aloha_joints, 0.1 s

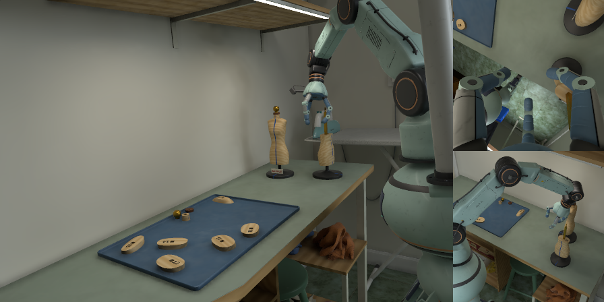R joints 44 36 79 19 79 49, 407 -310 253, -3 38 -93, -19 -91 -37, 69, tips 0 -42 147, 37 21 146, -37 21 146. Torso joints 295. Base. Camera -128 1005 419, 58 -79 -19, -81 -58 -9
[0.773, 0.626, 1.373, 0.339, 1.374, 0.855, 0.48, 0.000, -0.042, 0.147, 0.037, 0.021, 0.146, -0.037, 0.021, 0.146, 0.295, 0.000, 0.000, 0.000]

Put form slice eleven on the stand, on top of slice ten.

[0.710, 0.561, 1.504, 0.342, 1.296, 0.633, 0.49, 0.000, -0.042, 0.147, 0.037, 0.022, 0.146, -0.037, 0.021, 0.147, 0.295, 0.000, 0.000, 0.000]
